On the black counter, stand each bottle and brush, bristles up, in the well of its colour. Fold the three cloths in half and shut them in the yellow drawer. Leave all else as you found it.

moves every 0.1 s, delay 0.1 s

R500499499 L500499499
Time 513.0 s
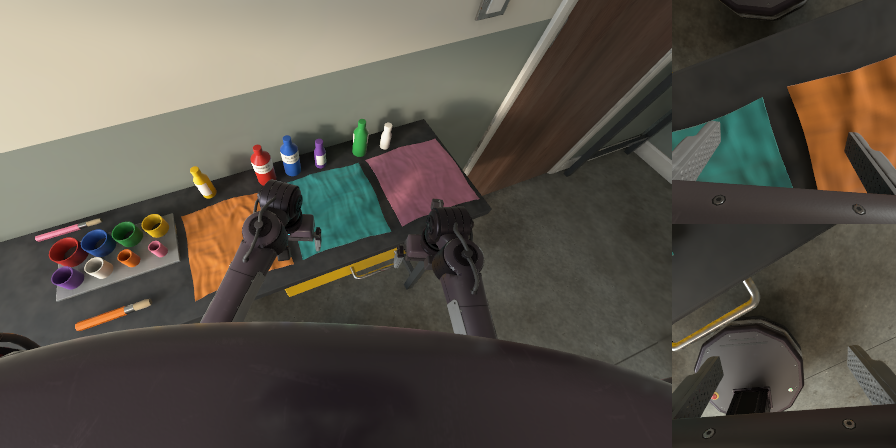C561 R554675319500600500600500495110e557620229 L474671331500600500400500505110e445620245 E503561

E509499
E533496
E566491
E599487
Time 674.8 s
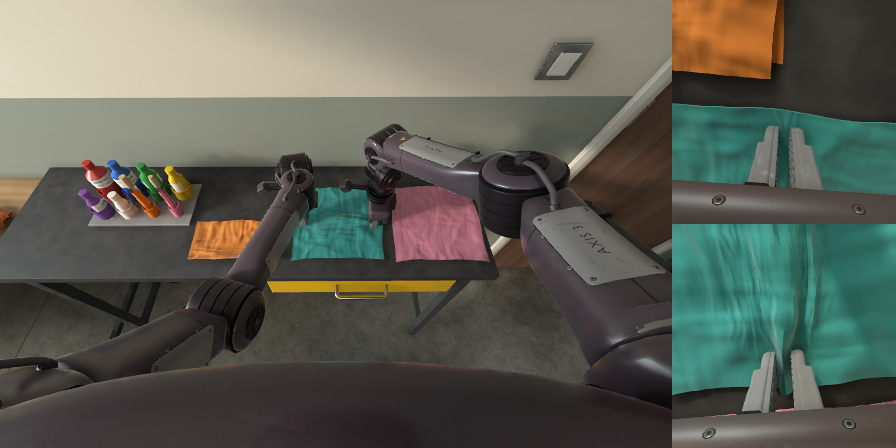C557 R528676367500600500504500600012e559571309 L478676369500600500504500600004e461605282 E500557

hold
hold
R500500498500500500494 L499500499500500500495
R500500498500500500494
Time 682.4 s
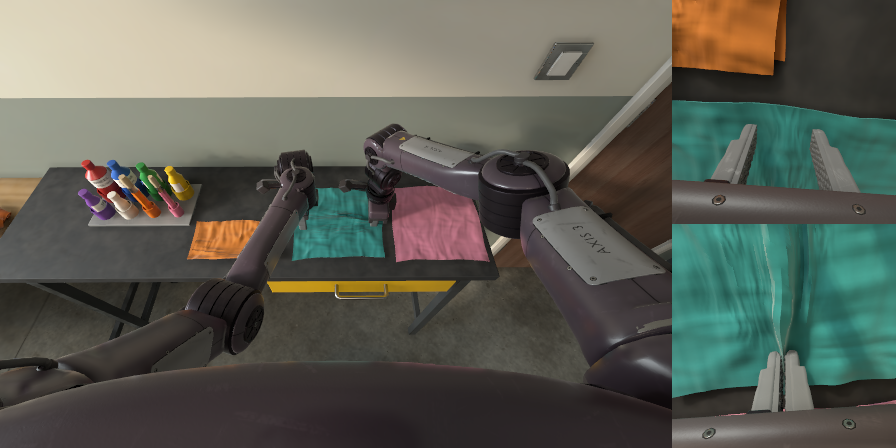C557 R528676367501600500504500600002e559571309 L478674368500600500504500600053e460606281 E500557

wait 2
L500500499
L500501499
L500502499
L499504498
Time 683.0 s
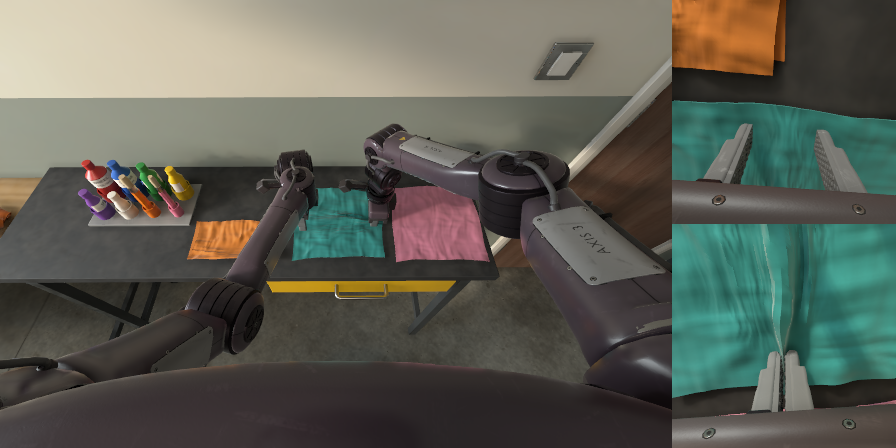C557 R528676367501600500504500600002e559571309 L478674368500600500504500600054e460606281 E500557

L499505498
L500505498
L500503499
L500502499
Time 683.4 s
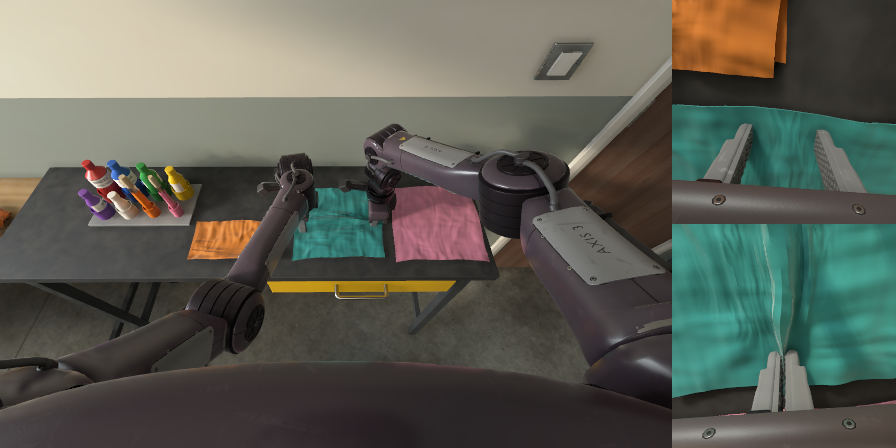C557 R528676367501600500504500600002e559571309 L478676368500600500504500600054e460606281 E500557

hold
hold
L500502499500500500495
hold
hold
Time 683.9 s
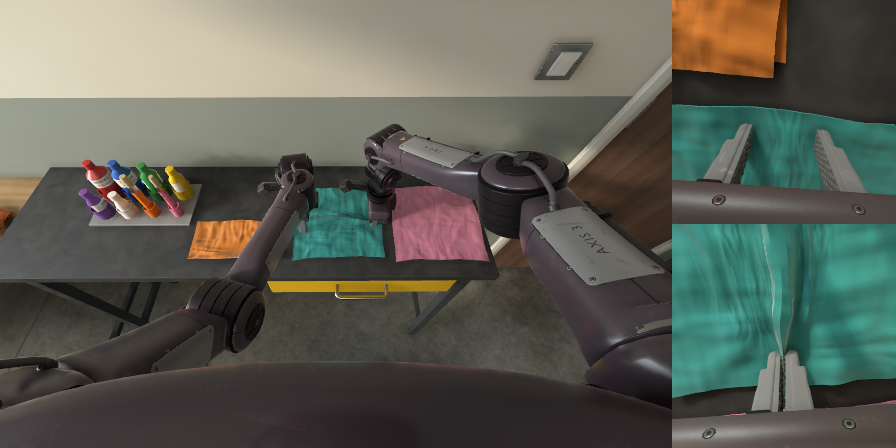C557 R528676367501600500504500600002e559571310 L478676368500600500504500600054e461605282 E500557

L500502499500501500497
L500502499500501500494
hold
L499502498
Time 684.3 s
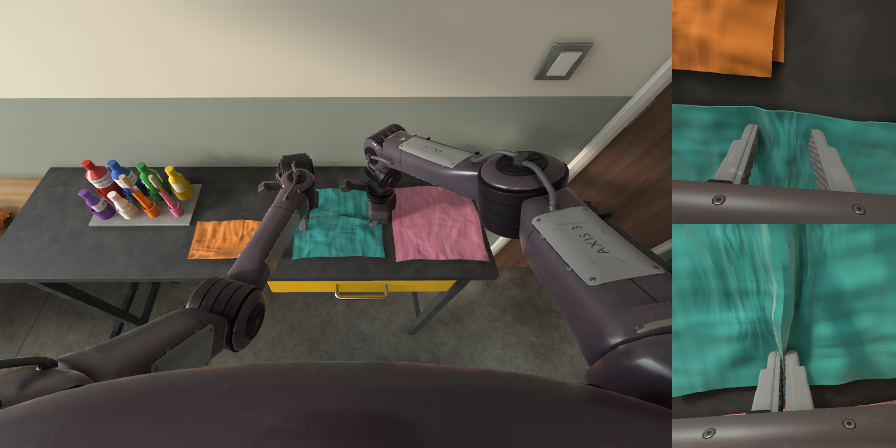C557 R528676367501600500504500600002e559571310 L478676369500600500504500600044e461605282 E500557

L499502498500500499495
hold
L499502498500500500497
hold
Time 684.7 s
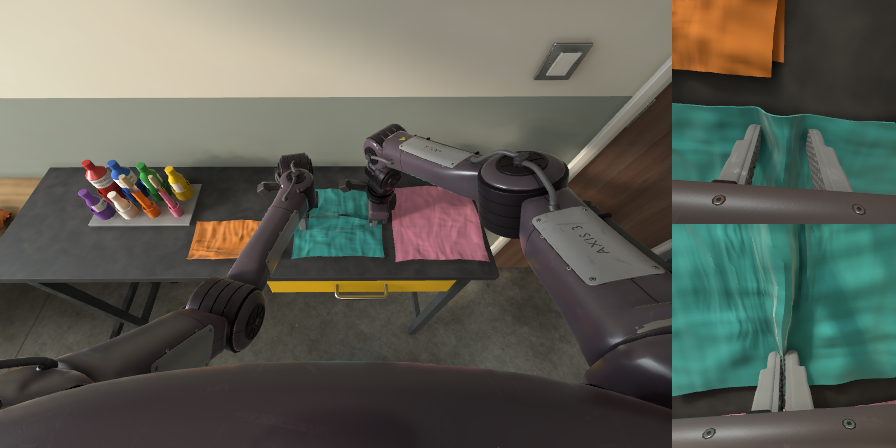C557 R528676367500600500504500600002e559571310 L478676368500600500504500600040e461605282 E500557

L499502498500500500496
hold
hold
hold
L499502498500500500494
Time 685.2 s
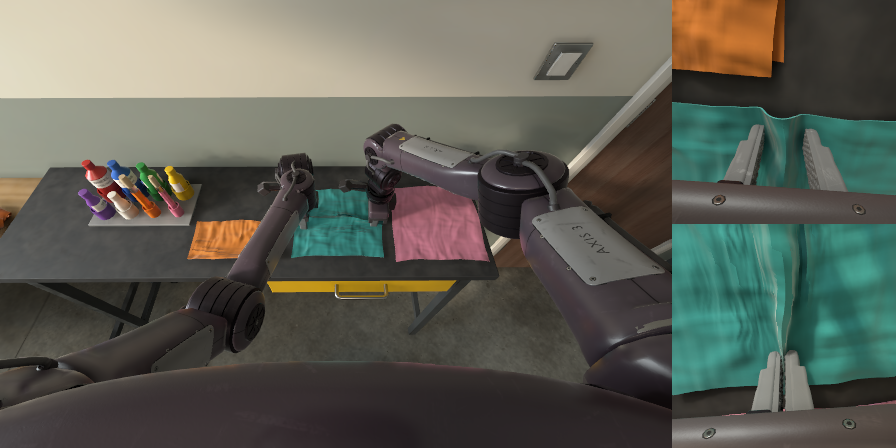C557 R528676367501600500504500600002e559571309 L478676368500600500504500600034e461605282 E500557

hold
hold
hold
L499502498500500500494
hold
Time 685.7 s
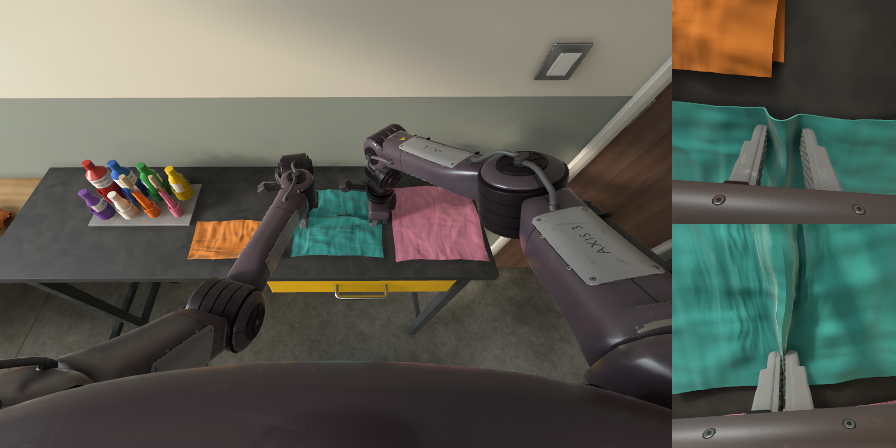C557 R528676367501600500504500600002e559571309 L478676368500600500504500600029e461606282 E500557

hold
hold
L499502498500500500494
hold
hold
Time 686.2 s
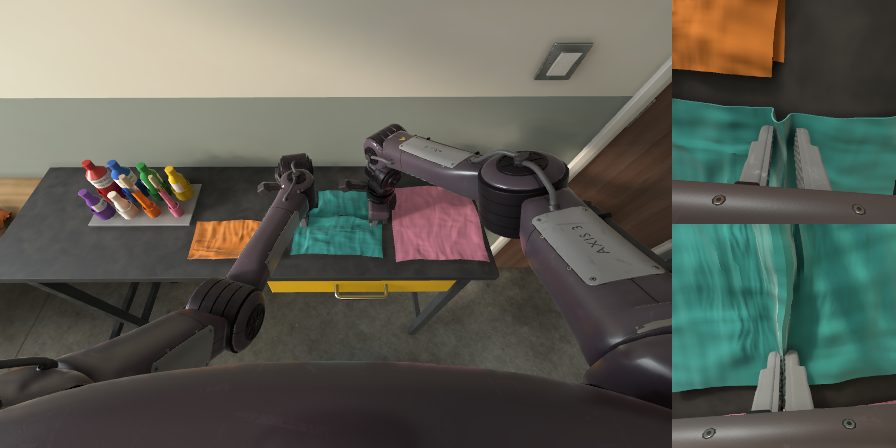C557 R528676367501600500504500600002e559571309 L478676368500600500504500600018e461606282 E500557

hold
L499502498500500500494
hold
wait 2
L499502498500500500496
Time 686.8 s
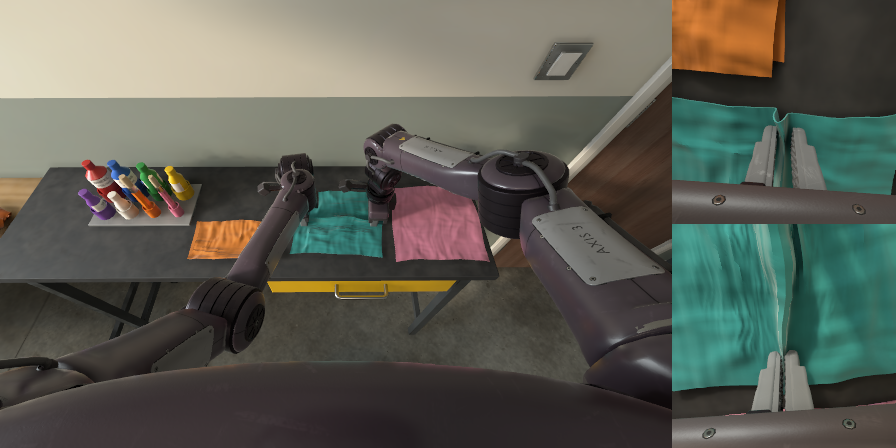C557 R528676367501600500504500600002e559571309 L478676368500600500504500600012e461606282 E500557

hold
L499502498500500500497
hold
hold
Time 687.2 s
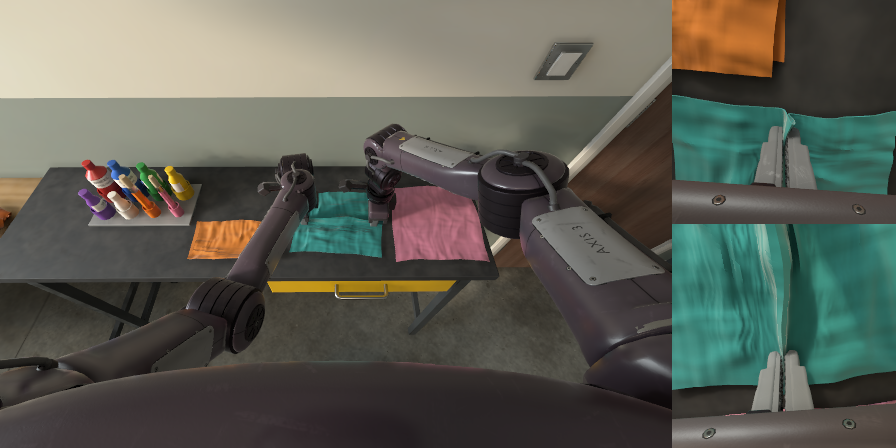C557 R528676367501600500504500600002e559571309 L478676368500600500504500600003e461606282 E500557

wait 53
R500496498 L499498499
R500491498500499500500 L499493499
R501485499 L499486499500499500500
R501480499500499500500 L500480499500498500500
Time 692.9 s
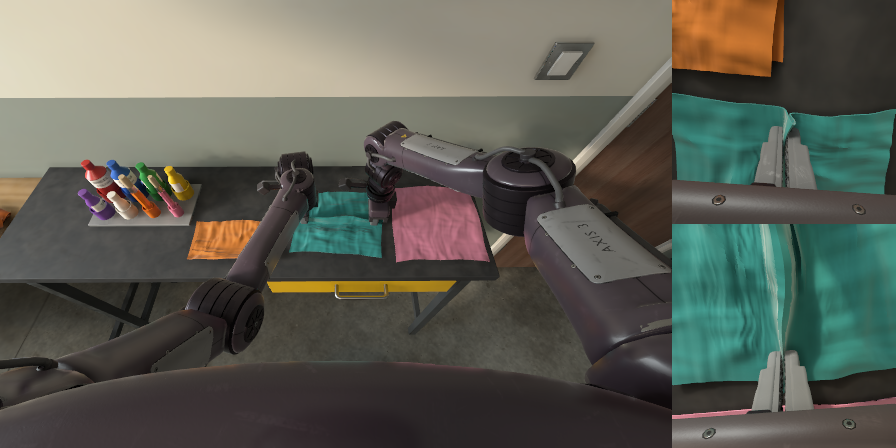C557 R528674366501600500503500600002e560570309 L478674368500600500504500600003e460606281 E500557

R500478499500498500500 L500478499
R500479499500498500500 L499479500500499500500
R500479502 L499480502500498500500
R500480503500499500500 L499480503
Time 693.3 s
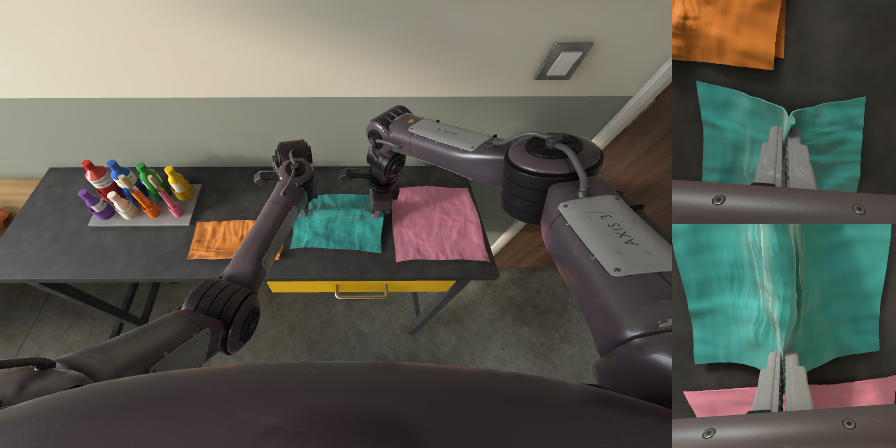C557 R528665367500600500501500600002e565565311 L478665369500600500502500600003e459606281 E500557

R500480504 L499480504500499500500
R500481505500499500500 L499480504
R500480506 L500480505
R500481506 L500480506
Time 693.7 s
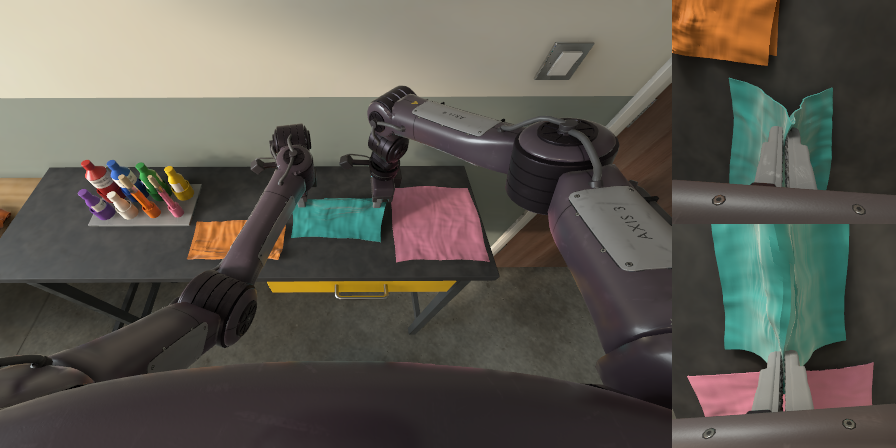C557 R528657370500600500500500600002e565561311 L478657371500600500500500600003e457605283 E500557

R500481508 L499481506
R499482508 L499482506
R499482508e483488503 L499482507
R500482507e484487502 L499482507
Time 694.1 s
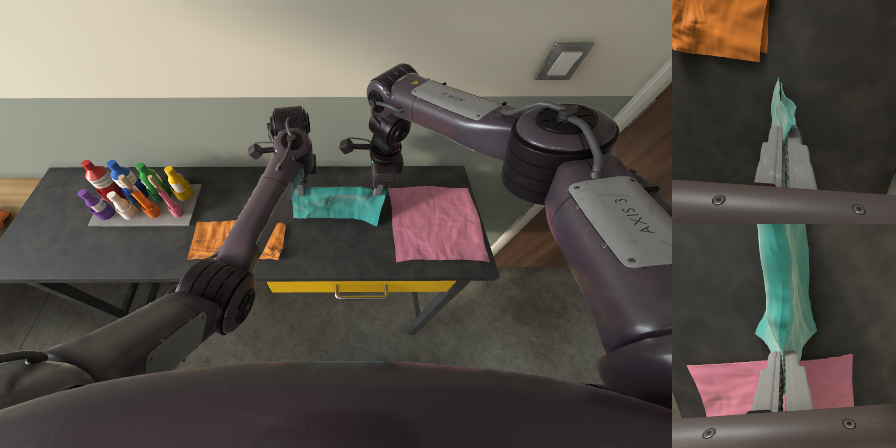C557 R528649374500600500500500600002e562557312 L478649374500600500500500600003e457602287 E500557

R500485505e486492501 L499485505
R501490502 L500489503
R501495500 L500495500
hold
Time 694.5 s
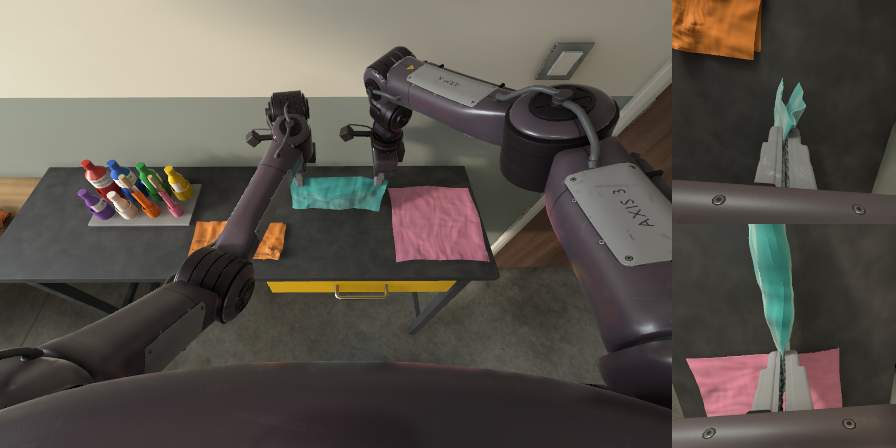C557 R528643377500600500500500600002e559552313 L478643377500600500500500600003e457599290 E500557

hold
hold
hold
hold
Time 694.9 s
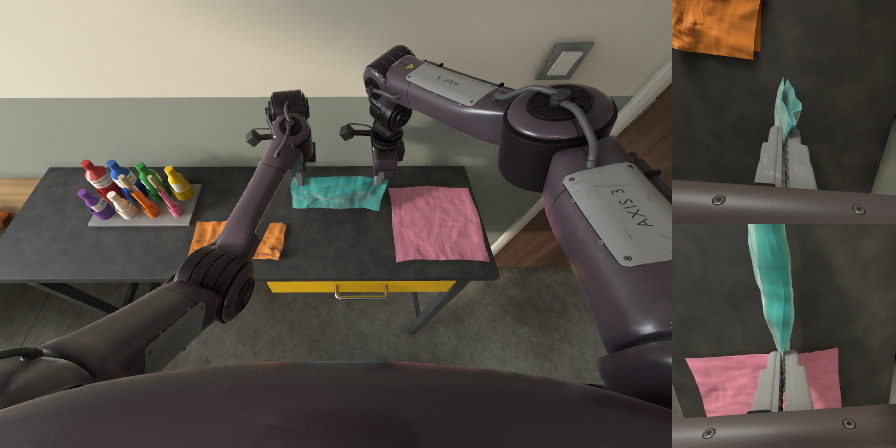C557 R528643377500600500500500600002e559552313 L478643377500600500500500600003e457599290 E500557

R501499495
hold
R501499496
hold
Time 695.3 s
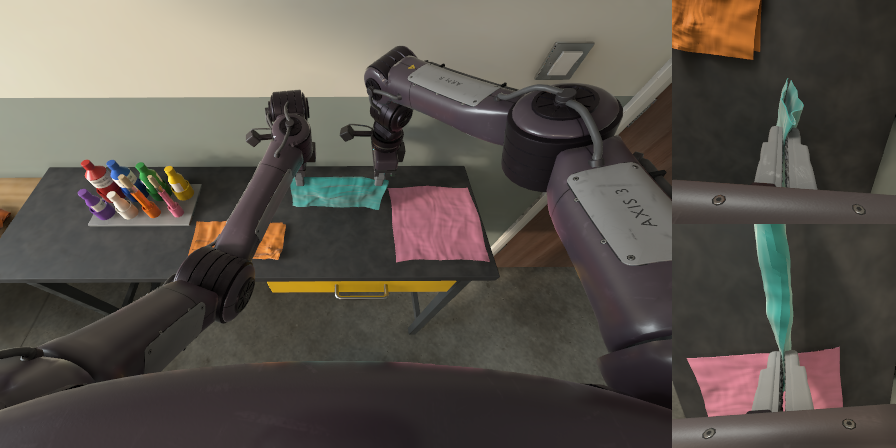C557 R528643377500600500500500600002e560552313 L478644377500600500500500600003e457599290 E500557

hold
hold
hold
hold
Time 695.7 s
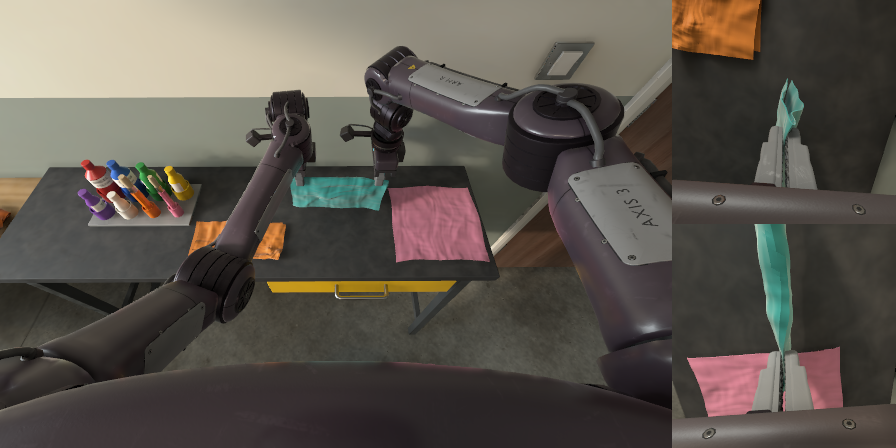C557 R528643377500600500500500600002e560552313 L478644377500600500500500600003e457599290 E500557

hold
hold
hold
hold
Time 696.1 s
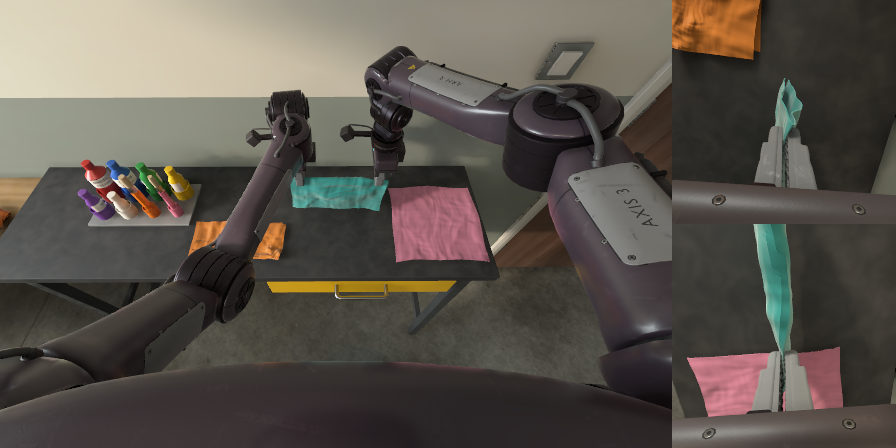C557 R528643377500600500500500600002e560552313 L478644377500600500500500600003e457599290 E500557

hold
R501502494 L500502495
R501505490 L500505491
R501509486 L499509487
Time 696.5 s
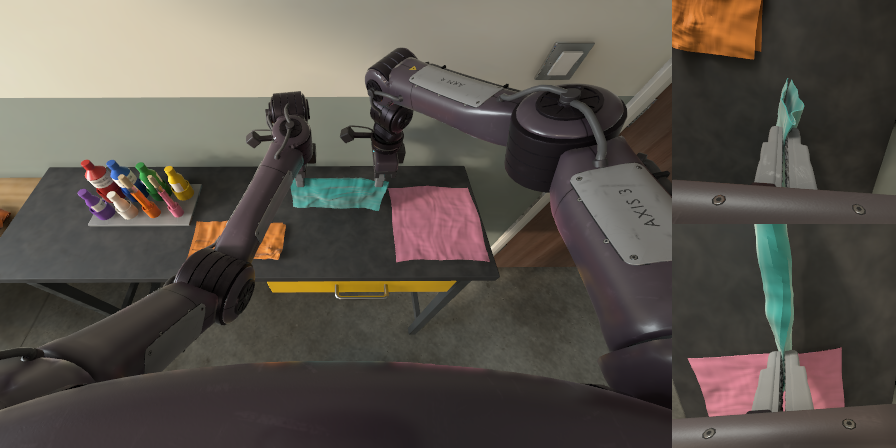C557 R529644376500600500500500600002e561552313 L478644376500600500500500600003e457599289 E500557

R500512482 L499511484
R500513481501500500500 L499512482501500500500
R500512483503500500500 L499512482503500500500
R501512483506500500500 L500512483506500500500
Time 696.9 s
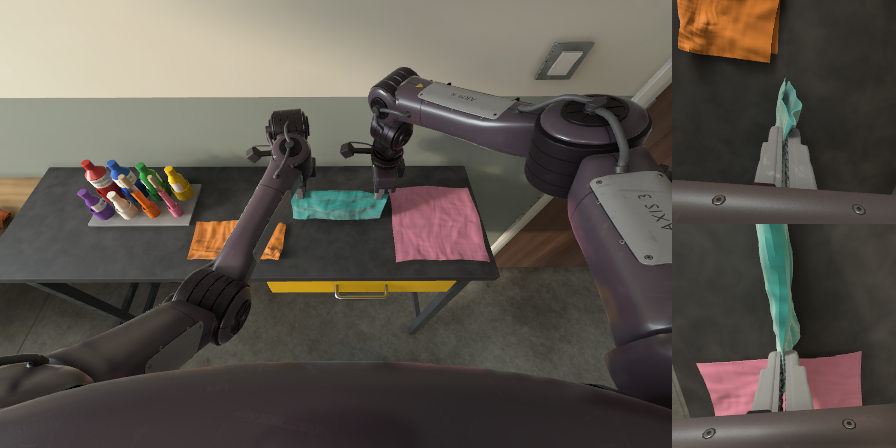C557 R528650369500600501500499600002e568554312 L478649369500600501500499600003e455605284 E500557

R501512483507500500500 L500512484507500500500
R500511484508500500500 L499511484508500500500
R500511484508500500500 L499511484508499500500
R500511484508500500500 L499512484508499500500
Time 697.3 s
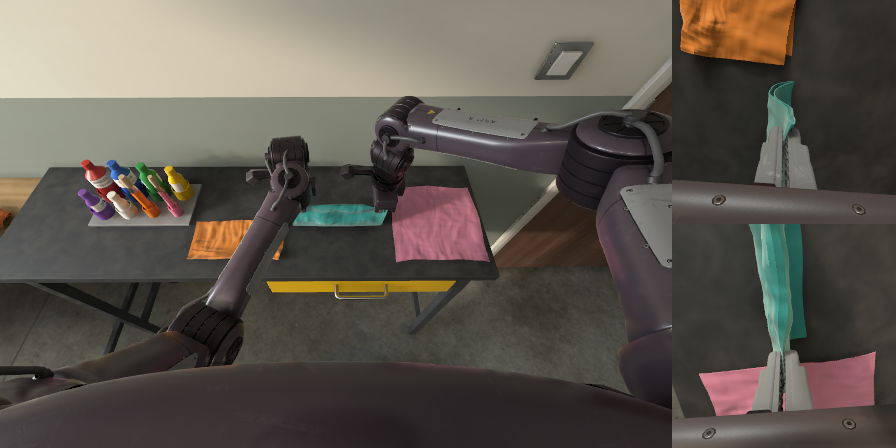C557 R528655363500599512500488599002e578556309 L478655363500599513500487599003e452612273 E500557

R500511484508500500500 L500511484508500500500
R500511484508500500500 L500511484508500500500e499508477
R500511484508500500500 L499511485508500500500
R500510485509500500500 L499511485508500500500
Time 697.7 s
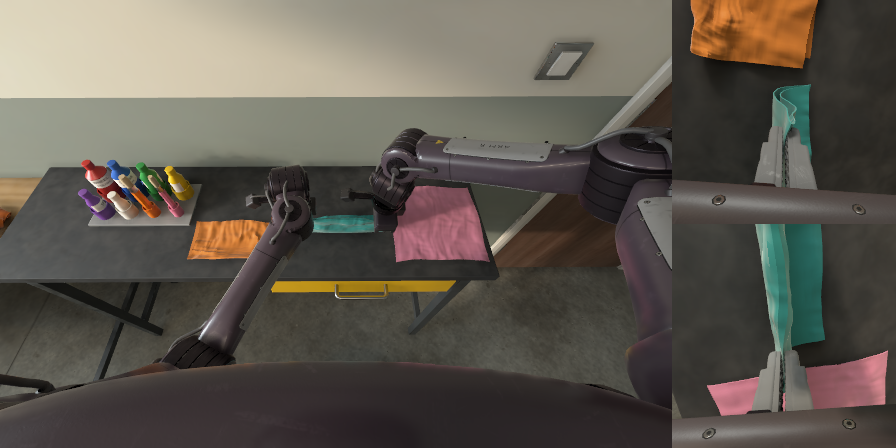C557 R529660356500597524500476597002e586559306 L478660357500597525500475597003e449617262 E500557

R500510485509500500500 L499511485508500500500
R500510486508500500500e506505496 L500509487508500500500
R500509487508500500500e504504497 L500509488508500500500
R499508488508500500500 L499509488508500500500
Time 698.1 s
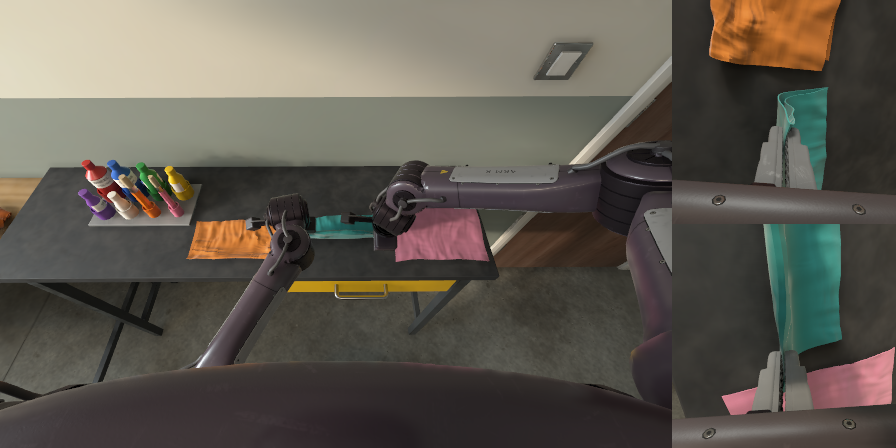C557 R528665351500594535500465594002e590562304 L478664352500594535500465594003e448620250 E500557

R499508488508500500500 L499509487508500500500
R500509487508500500500 L499508487509500500500
R500508487508500500500 L500508487509500500500
R500509487508500500500 L500508488508500500500
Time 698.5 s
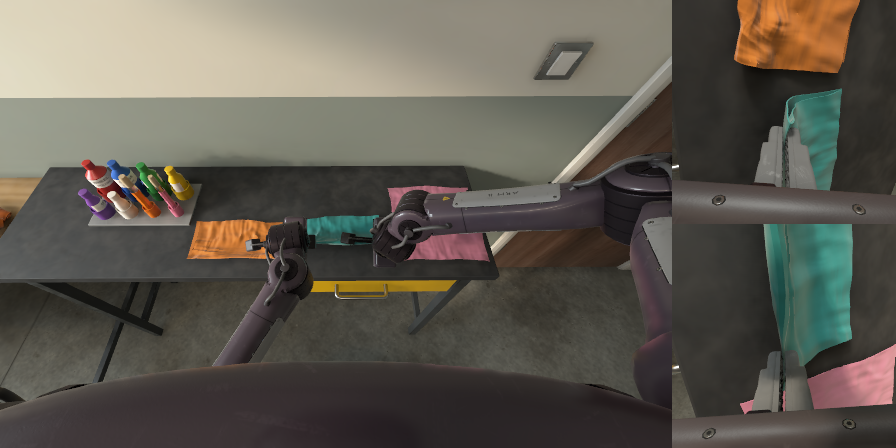C557 R528669345500588547500453588002e592564302 L478669346500588548500452588003e448621238 E500557

R500508488508500500500 L500508488508500500500
R500506491507500500500 L499507490506500500500
R499504493504500500500 L499505493504500500500
R499502496502500500500
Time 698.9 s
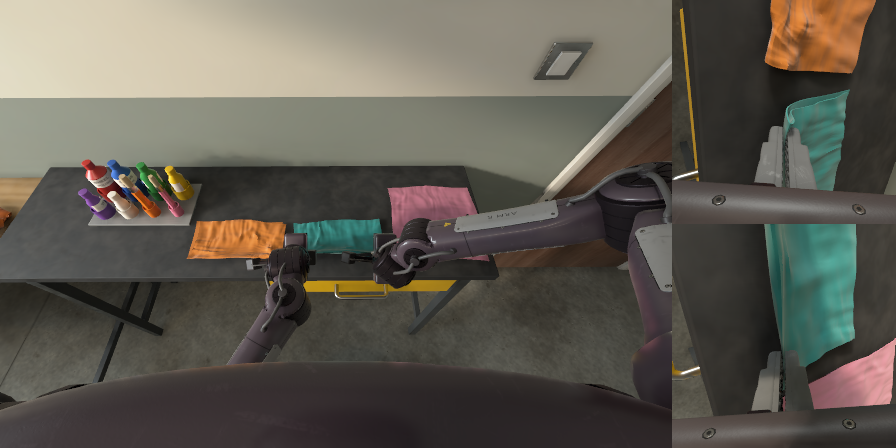C557 R529672341500583556500444583002e593567301 L478672342500583556500444583003e447620229 E500557

L499500499501500500500
hold
hold
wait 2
R499499500
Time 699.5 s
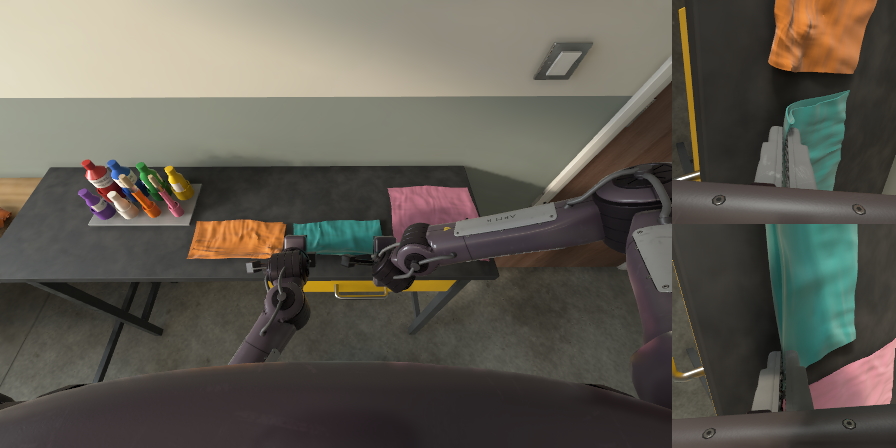C557 R528673341500582557500443582002e593567301 L478673342500582557500443582003e446620228 E500557

R499499502
hold
L500499499
hold
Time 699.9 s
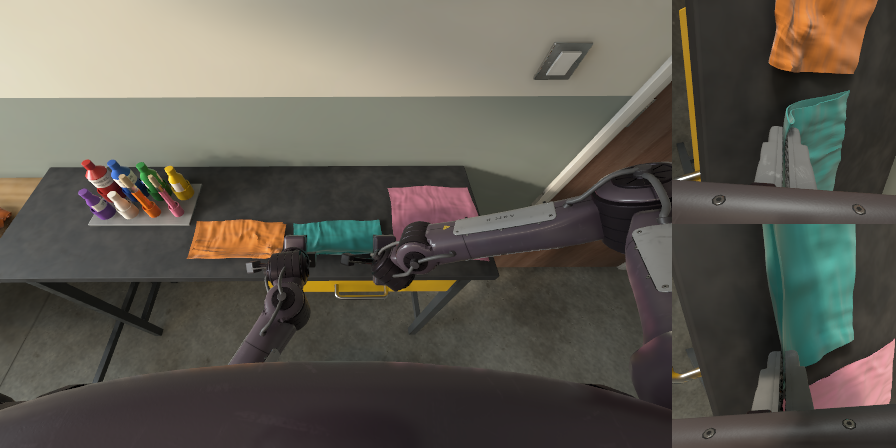C557 R528673342500582557500443582002e592567301 L478673341500582557500443582003e446620227 E500557

hold
R499499499500500500516 L499499499500500500516
hold
hold
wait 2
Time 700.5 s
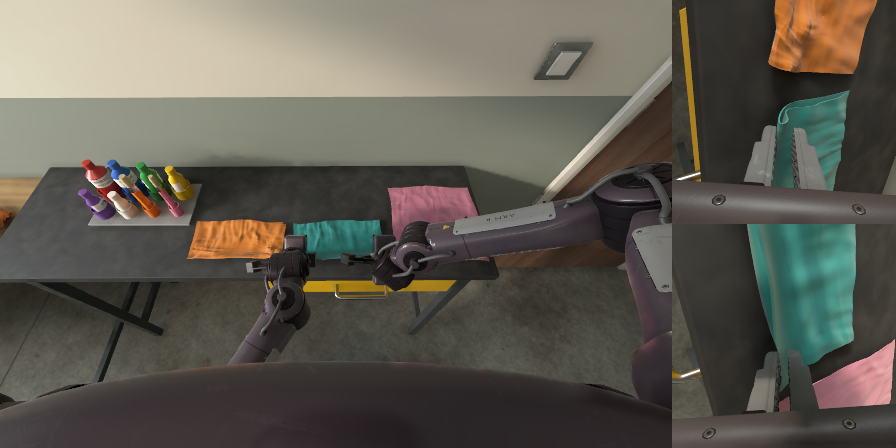C557 R528673342500582557500443582015e592567301 L478673341500582557500443582019e446620228 E500557

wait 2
R500498499 L500499499
R500497499 L500498499
hold
L500498499
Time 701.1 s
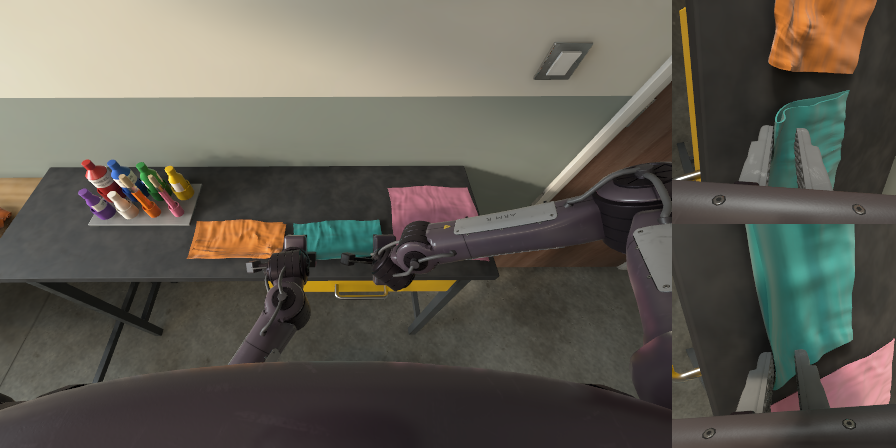C557 R528672342500582557500443582018e593567301 L478672341500582557500443582019e446620228 E500557

R499499499
L499499499
hold
R500499499
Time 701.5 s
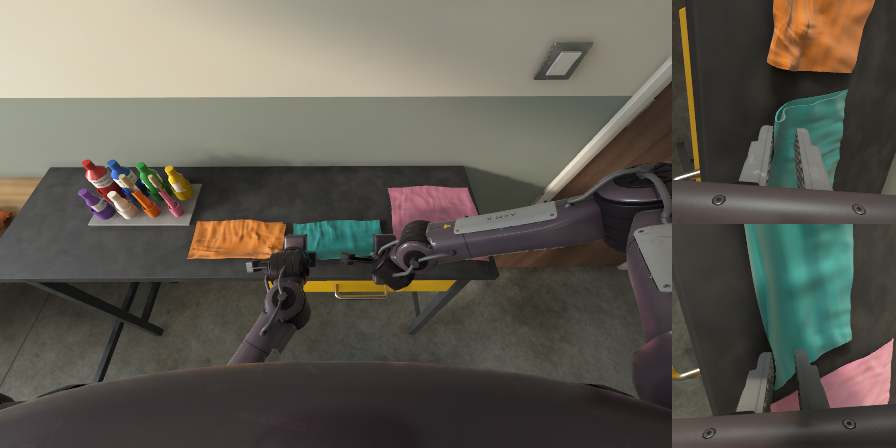C557 R528672342500582557500443582018e593567301 L478672341500582557500443582019e446620228 E500557

hold
R500498499 L500499499
R500496497 L500496497
R499494495500500500504 L500493496500500500504
R499491494 L499491494
R499488493501500500508 L499489492500500500508e500499497
